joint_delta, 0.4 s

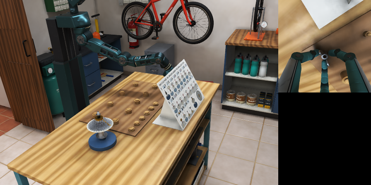R joints -5 58 43 14 -64 158, 715 77 24, 1 0 -100, -91 -41 -1, 29, tips 0 -24 152, 19 11 152, -20 11 152. Torso joints 590. Base. Camera 1261 -1551 849, -40 80 -45, 91 41 -7

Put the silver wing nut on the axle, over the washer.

R497504482485513522515t500493502i507504503m494503502 B500500500
